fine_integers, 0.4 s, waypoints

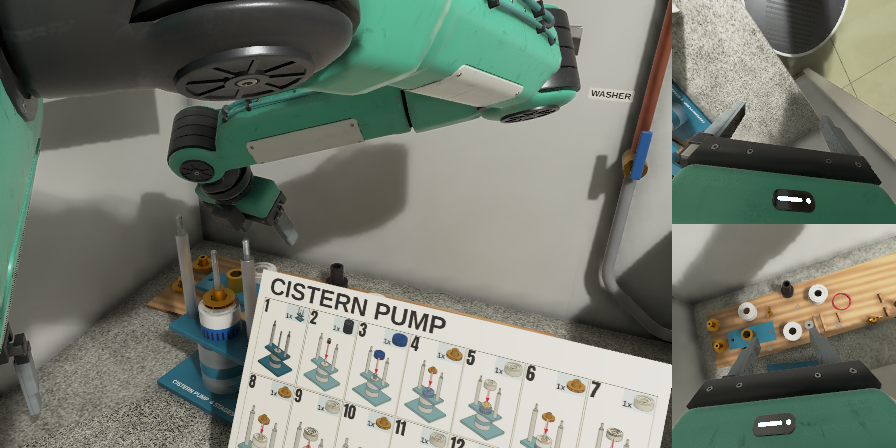R 534 -375 1002, 36 -45 -82, -78 -62 0, 73. L 347 3 942, 0 0 -100, 0 100 0, 110. Base. Camera -203 -198 1402, 83 -32 -46, -36 -93 0
53431,-37501,100173,24953,-12024,7901,7319,34707,254,94212,4,-31394,-30,11000,0,0,0

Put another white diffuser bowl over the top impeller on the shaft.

54040,-49806,91994,24706,-12338,7843,7319,34692,265,94210,4,-31400,-19,11000,5,-5,0
